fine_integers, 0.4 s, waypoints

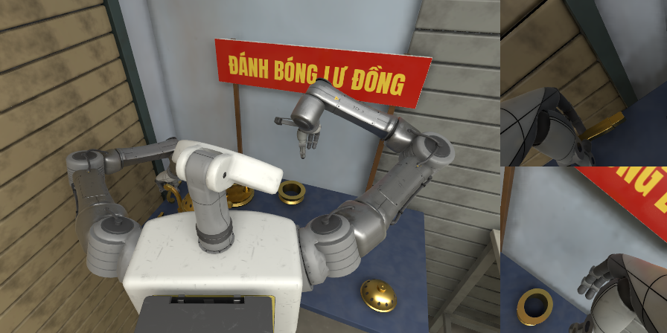R 568 -240 323, 0 0 -100, 94 -34 0, 45, tips 14 20 134, 25 81 135, 7 82 135, -12 82 131. L 657 313 40, -1 -1 -100, -35 -93 1, 1, tips 18 -39 122, 19 -64 123, 7 -48 68, -11 -46 60. Base. Camera -303 -87 944, 78 4 -62, 2 -100 -3
56825,-24027,32311,25698,18051,28,4456,1361,2042,13414,2491,8083,13530,687,8152,13520,-1168,8152,13127,65725,31259,4036,30795,-5644,-84,120,1775,-3892,12219,1863,-6443,12289,672,-4821,6799,-1078,-4604,6035,0,0,0

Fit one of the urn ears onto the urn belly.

56812,-24045,32311,25707,18056,33,4475,1365,1972,13409,2487,8133,13543,683,8125,13495,-1165,8173,13122,66298,27837,6860,29490,-2600,-557,0,1861,-4940,11791,2072,-5454,11890,673,-4816,6794,-1075,-4608,6034,6,-7,-3
